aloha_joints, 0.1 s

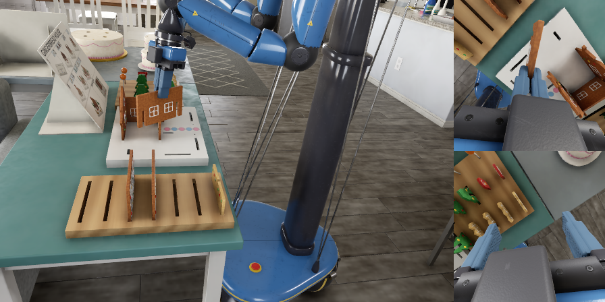R joints 35 -1 117 0 -96 -17, 414 -449 253, 28 -20 -94, -32 -94 10, 94. L joints -11 -2 113 -9 -105 49, 437 179 218, 13 12 -98, 65 -76 -1, 7. Torso joints 816. Base. Camera 378 1033 549, -13 -86 -50, -99 10 9
[-0.191, -0.034, 1.978, -0.149, -1.837, 0.856, 0.07, 0.609, -0.019, 2.045, -0.004, -1.680, -0.299, 1.00, 0.816, 0.000, 0.000, 0.000]

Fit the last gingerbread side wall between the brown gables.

[-0.255, 0.022, 1.921, -0.131, -1.819, 0.761, 0.08, 0.609, -0.019, 2.045, -0.003, -1.681, -0.300, 1.00, 0.816, 0.000, 0.000, 0.000]
